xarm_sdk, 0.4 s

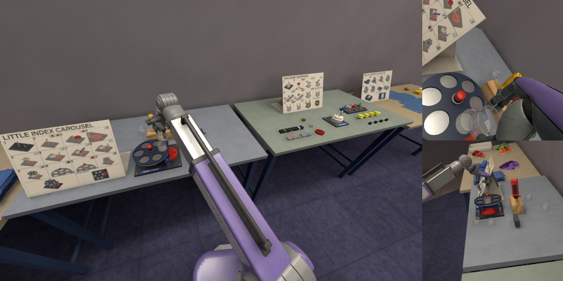R 614 377 192, 0 -1 -100, 74 67 -1, 42, tips 15 14 122, 24 70 123, 7 71 123, -8 29 68, -18 31 61. Base. Camera 39 166 644, 74 -6 -67, -8 -100 0
arm.set_servo_cartesian([613.8, 376.7, 192.4, -179.7, 0.2, 132.0])
arm.set_gripper_position(382)
arm.move_thumb(14.9, 13.7, 122.4)
arm.move_index(23.7, 70.3, 123.4)
arm.move_middle(6.5, 70.7, 123.1)
arm.move_ring(-8.4, 29.4, 68.3)
arm.move_little(-17.6, 31.2, 61.0)
base.move(0.0, 0.0, 0.0)

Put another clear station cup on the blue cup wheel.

arm.set_servo_cartesian([600.4, 475.8, 186.3, -180.1, -0.1, 132.1])
arm.set_gripper_position(249)
arm.move_thumb(15.8, 22.2, 121.3)
arm.move_index(22.8, 63.8, 122.5)
arm.move_middle(6.5, 66.8, 122.2)
arm.move_ring(-8.7, 29.3, 66.7)
arm.move_little(-16.2, 30.6, 62.3)
